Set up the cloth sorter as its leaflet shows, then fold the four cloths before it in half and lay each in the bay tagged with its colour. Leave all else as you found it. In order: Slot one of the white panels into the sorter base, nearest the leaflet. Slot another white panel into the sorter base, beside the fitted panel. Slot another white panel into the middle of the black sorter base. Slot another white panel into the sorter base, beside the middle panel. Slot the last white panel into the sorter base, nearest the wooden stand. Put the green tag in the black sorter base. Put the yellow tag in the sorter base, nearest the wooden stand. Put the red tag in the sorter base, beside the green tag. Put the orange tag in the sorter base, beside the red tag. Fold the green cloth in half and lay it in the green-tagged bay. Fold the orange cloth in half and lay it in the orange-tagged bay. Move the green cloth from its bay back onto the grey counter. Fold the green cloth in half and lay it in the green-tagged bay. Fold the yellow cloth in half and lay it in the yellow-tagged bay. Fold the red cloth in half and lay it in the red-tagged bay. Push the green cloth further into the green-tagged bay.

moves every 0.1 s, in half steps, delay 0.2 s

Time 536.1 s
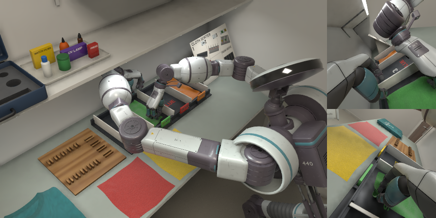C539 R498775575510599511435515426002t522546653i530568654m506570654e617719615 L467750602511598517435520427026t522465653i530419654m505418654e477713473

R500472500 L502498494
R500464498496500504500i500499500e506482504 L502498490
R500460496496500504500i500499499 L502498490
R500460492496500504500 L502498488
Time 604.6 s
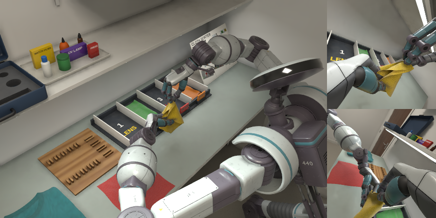C539 R516712532486599495407485466000t522550653i530566655m506562653e629692620 L513742527580537548556487418000t521448654i532435655m505437656e487708366

L476480480494502516500
L478480480494502516500
L480478482494502516500
L482476482494502518500
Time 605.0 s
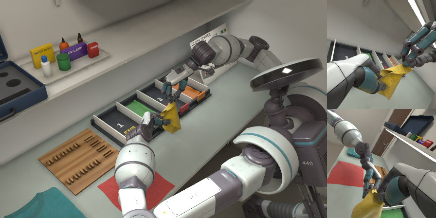C539 R516712532486599495407485466000t522550653i530566655m506562653e629692620 L508738522575547545556490418000t521448654i532435655m505437655e489706362

L482474482494502518500
L484474482494502518500
L484472482494502516500
L486472484492504518500
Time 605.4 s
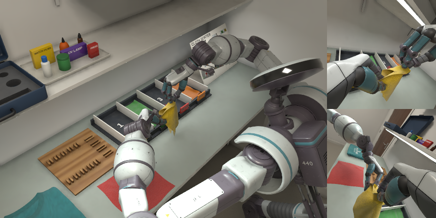C539 R516712532486599495407485466000t522550653i530566655m506562653e629692620 L504734518569558542556493417000t521448654i532435655m505437655e491704359

L486472486492504518500
L488468488492502518500
L490468488492502518500
L492466488492504520500
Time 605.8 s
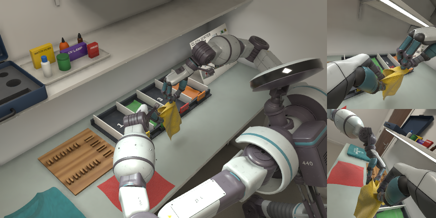C539 R516712532486599495407485466000t522550653i530566655m506562653e629692620 L501728515562569537555496417000t521448654i532434655m505437655e492702358

L492466490492504520500
L492464492492504520500
R500500502 L492464494492504520500
Re500498500 L494468494492502516500e494480512
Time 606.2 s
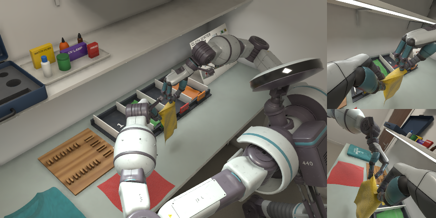C539 R516712531486599494407485466000t522550653i530566655m506562653e629692620 L499721512552579532554498416000t521447654i532434655m505437656e491700359

L494474494494502514500
L496478494496502512500
L496486494496502508500
L496492496
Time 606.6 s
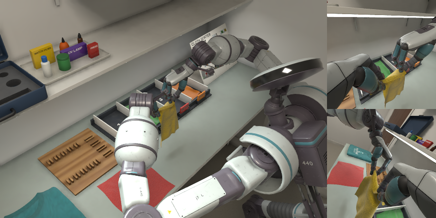C539 R516712531486599494407484466000t522550653i530567655m506563653e629692620 L497715511543586526552500415000t521447654i532434655m505437656e490697362

hold
hold
hold
hold
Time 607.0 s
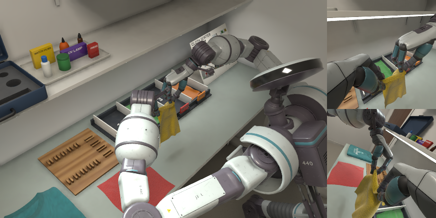C539 R516712531485599494407484466000t522550653i530567655m506563654e629692620 L497714510541588525552500415000t521447654i532434655m505437656e489696363

hold
hold
hold
hold
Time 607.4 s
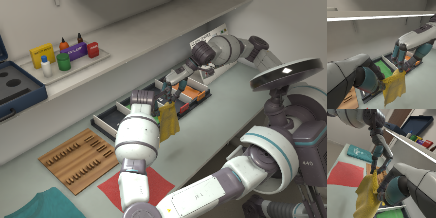C539 R516712531485599494407484466000t522550653i530567655m506563654e629692620 L497714510541588525552500415000t521447654i532434655m505437656e489696363

hold
hold
hold
hold
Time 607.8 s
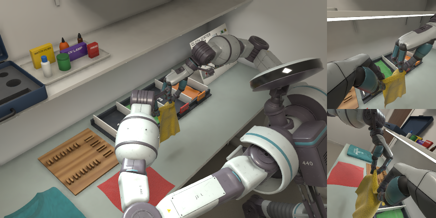C539 R516712531485599494407484466000t522550653i530567655m506563654e629692620 L497714510541588525552500415000t521447654i532434655m505437656e489696363

hold
hold
hold
hold
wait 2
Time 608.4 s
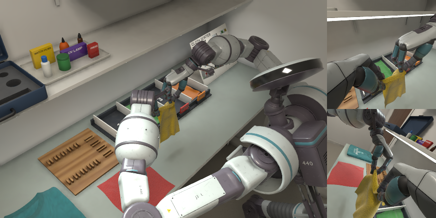C539 R516712531485599494407484466000t522550653i530567655m506563654e629692620 L497714510541588525552500415000t521447654i532434655m505437656e489696363

L500496500
Rt502518493i499487494m500498498 L502494502
Rt501501498i500502498m499510500 L502494504
Rt500484500i500515500m499520501 L502494506
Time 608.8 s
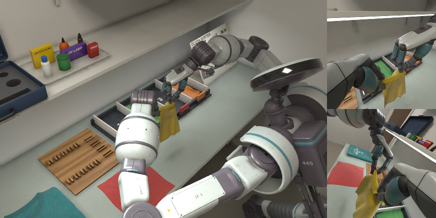C539 R516712531485599494407484466000t522550653i530567655m506563654e629692620 L498714511541588525552500415000t521447654i532434655m505437656e489696363

Rt500479501i500518500m500516500 L504494506
Rt500479502i500517500m500514501 L506496504
Rt500491501i500508500 L504498502
Ri500501500
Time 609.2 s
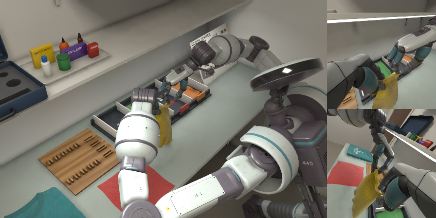C539 R516712532486599495407485466026t522535653i530582655m506580654e629692620 L498713512541588525552500415000t521447654i532434655m505437656e488695364

R504498502 L500494502500504502500
R510498506 L502490502498506506500
R516494512 L502482504496510508500
R522492516 L504478506496514510500
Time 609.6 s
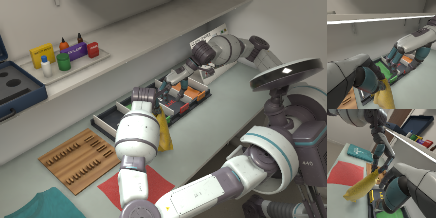C539 R516712532486599495407485466035t522530653i530586654m506585654e629692620 L498712512541588524550500414000t521447654i532434655m505437656e488695365

R526492518 L504472508494518514500
R528492518 L504468506496520514500
R528496518502498500500e536500508 L504468506498524514500
R528500514502494502500e536500506 L502472504502524514500
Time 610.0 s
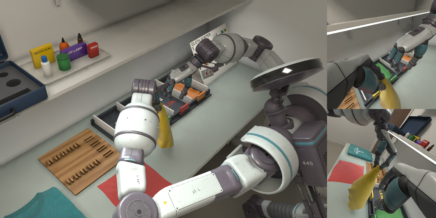C539 R521710535486599495407485466035t522530653i530585654m506585654e634693621 L499707513535592517541501409000t521447654i532434655m505437656e485693369

R526506510502492504500 L502474504504524514500
R526510506502490504500 L502476502506524512500
R528518504504486504500 L502480502508524510500e500490504
R528520502504482506500 L502482502510524510500e500496502
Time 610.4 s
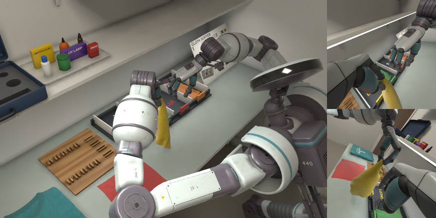C539 R527710538484599496409483462035t522530653i530585654m506585654e642693623 L499701514528595513524506403000t521447654i532435655m505437656e483690374

R530524500504482506500 L502482502512524510500
R528524498504482508500 L502486502512524510500i497517493
R526526498504480508500 L500484500512524508500
R526526498504480506500 L500486500512522508500
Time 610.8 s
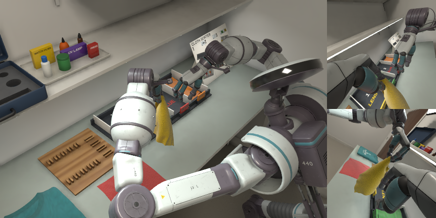C539 R533715539479598496415480451035t522530653i530585654m506585654e649698624 L499697514523596515506514401000t520447654i532435655m505437656e483690374

R524526498504482506500 L500486502512522508500
R524526496504482508500 L502486500512524508500
R524526498506482506500 L502486500512524508500
R524524500506482506500 L500486500512524508500
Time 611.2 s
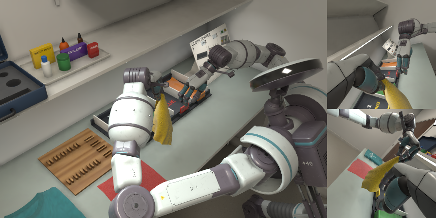C539 R538720538474596496424477439035t522530653i530585654m506585654e656704625 L499694515519596520488523403000t520447654i532436655m505437656e483691374

R526524498504482506500 L500486500512524508500e498500504
R524526498504482506500 L500488502512522506500e500496500
R522522498504484506500 L500486502512520506500e498498506
R518520498502486506500 L500490500510518506500
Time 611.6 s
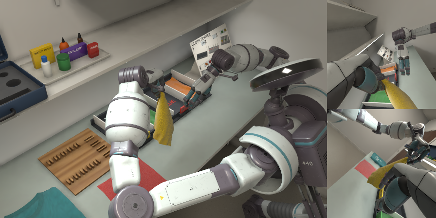C539 R543725538469595496434476428035t522530653i530585654m506585654e662709625 L499691515516595526470530409000t520447654i532436655m505437656e482692375

R514514500502490504500 L500494500506514504500
R510510500502492502500 L500496500504508502500
R504504500 L500496500502504502500
hold
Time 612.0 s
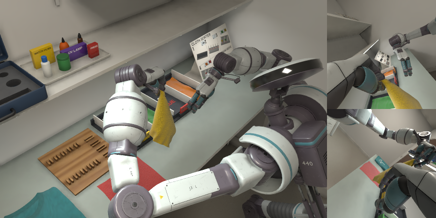C539 R546729538466594495442475422035t522530653i530585654m506585654e667713625 L499689515516594530458534416000t519447654i532436655m505436656e482692376

hold
R500500500
hold
hold
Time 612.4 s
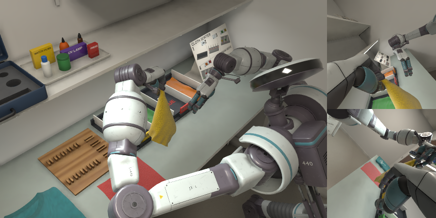C539 R547729538466594495443475421035t522530653i530585654m506585654e668714625 L499689515516594530457534416000t519447654i532436655m505436656e482692376

hold
hold
hold
hold
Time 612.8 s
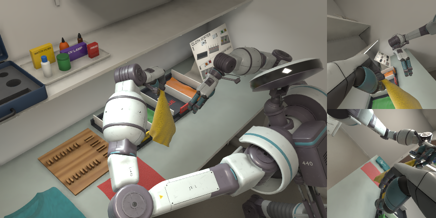C539 R547729538466594495443475422035t522530653i530585654m506585654e668714625 L499689515516594530457534416000t519447654i532436655m505436656e482692376

hold
hold
hold
hold
hold
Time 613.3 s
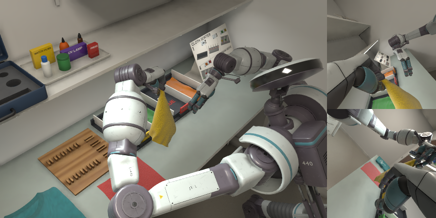C539 R547729538466594495443475422035t522530653i530585654m506585654e668714625 L499689515516594530457534416000t519447654i532436655m505436656e482692376

hold
R498502502 L502500500500504500500
R498504504498498498500 L504500498500510500500
R496506508496496498500 L508500496500514502500
R496506512496496498500e500502498 L510500494498518502500
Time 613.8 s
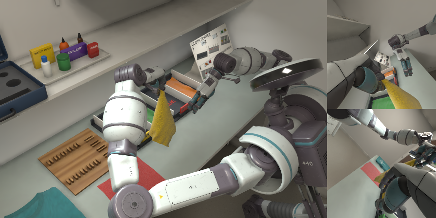C539 R547729538466594495443475422035t522530653i530585654m506585654e668714625 L500689515516594530456534417000t519447654i532436655m505436656e481692376

R494508514496494496500e498504500 L514500494498524502500
R494510516496494496500e498508500 L516500492498528502500
R492512516494494496500e500514500 L514500492498528504500
R492512516494494496500 L514500492498528504500
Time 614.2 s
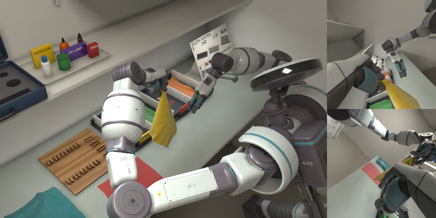C539 R546731540468594491445474420035t522530653i530585654m506585654e668715625 L502689514518594527445533423000t519447654i532437654m505436656e480692379

R494510516496492496500 L516500492498528502500
R494510516496492496500 L516500492496528502500
R492510516494494496500 L516500492496528504500
R492512516494494496500 L518500492496528504500e490492534
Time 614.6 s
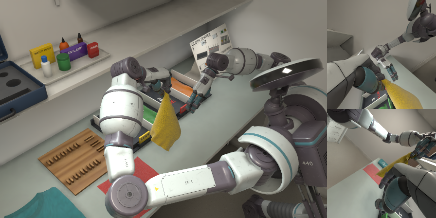C539 R544733543471595486449473419035t522530653i530585654m506585654e667718624 L505689512521595523430531436000t519447654i532437654m505436656e478692385

R492512516496494496500 L518500492498528502500e492490530
R492510516496494496500 L516498492498528504500
R494510516496494496500 L516500492496528504500
R492512516494494496500 L516500492496530504500
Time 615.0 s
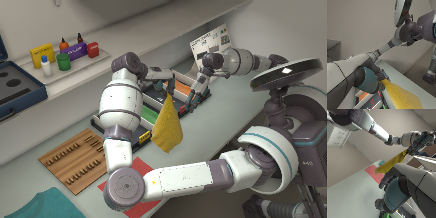C539 R543735546475595481452471417035t522530653i530585654m506585654e665721624 L509689510523596517418528451000t519447654i532437654m505436656e475691391

R492512516494494496500 L516500492498530502500
R492510516494492496500 L516500492498528502500
R492510516496492496500 L518500492496528504500
R492510516496494496500 L518500492496528504500e494490538
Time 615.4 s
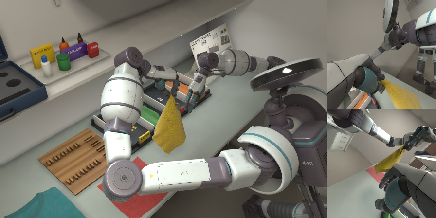C539 R541738549478595476455469416035t522530653i530585654m506585654e663724624 L513689508523597511408525469000t518447653i532437654m505435656e473691399

R494510516496494496500 L518500492496528504500e494492534
R494510516496494498500 L516500492498528504500e496490536
R494510512496494498500 L514500494498524502500
R494512512496496496500 L512500494498520502500
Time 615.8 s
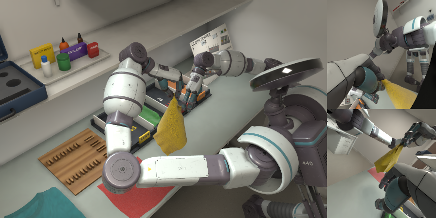C539 R540740553482594472458467415035t522530653i530585654m506585654e660726623 L516689506522598504403522488000t518447653i532437654m505435656e472689406

R494504510498496498500 L510498496498516502500
R498504506498498498500 L508500496498512502500
hold
R500500500
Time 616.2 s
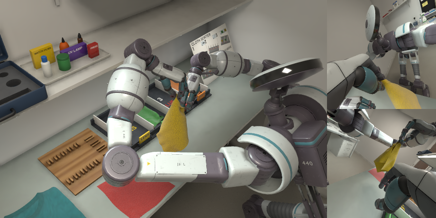C539 R539742555485594469461466415035t522530653i530585654m506585654e658728623 L519689505520598500402520503000t518447653i532438654m505435656e471689411

hold
R498500500
L500500500
hold
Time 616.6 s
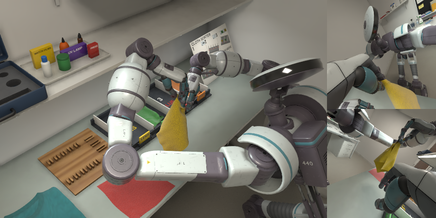C539 R539742555486594468461465415035t522530653i530585654m506585654e658729623 L519689504520598499402520505000t518447653i532438654m505435656e471689413

hold
hold
hold
hold
R498500500498502498500
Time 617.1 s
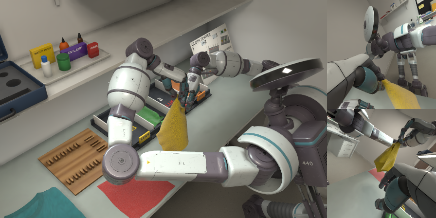C539 R538742555486594468461465415035t522530653i530585654m506585654e658729623 L520689504520598499402520505000t518447653i532438654m505435656e471689413

R498500498496506496500e504494502 L498500502500498500500
R496500498492510494500 L496500502500496500500
R494498498490514494500 L496500504500494498500
R492500496486516490500 L496500504500490498500
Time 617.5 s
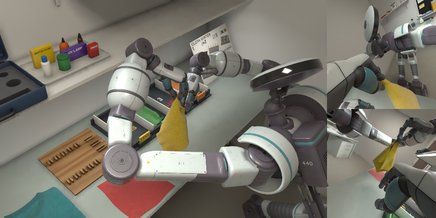C539 R538742555487593467458465417035t522530653i530585654m506585654e658728623 L519689505520598499402520504000t518447653i532438654m505435656e471689412

R492500496484518490500 L494500504500490500500
R490500496484520490500 L494500504500490500500
R492498496484522488500 L496500506502490498500
R492498496484522488500 L494500506502490498500
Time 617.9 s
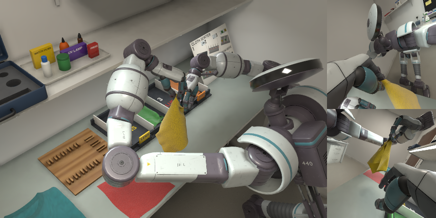C539 R536741554489591459445460426035t522530653i530585654m506585654e660729623 L518689505520598500402520498000t518447653i532438654m505435656e471689411

R490498496484520490500e516496500 L494500504500490500500e502494486
R490500496484520490500 L494500504500488500500
R492500496484522490500 L494500504500488500500
R492500496484522490500 L494500504500490498500
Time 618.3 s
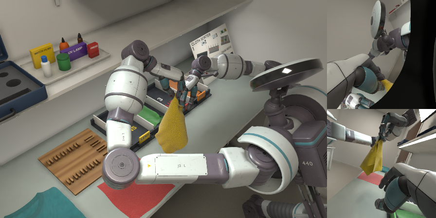C539 R534741553490586451432458440035t522530653i530585654m506585654e662729623 L517689507521598502403521490000t518447653i532437654m505435656e471689409

R492498496484520490500 L494498506502490498500
R490500494484520488500 L494500506502490500500
R490500494484520488500 L494500504500490500500
R492500496486522490500 L494500504500488498500
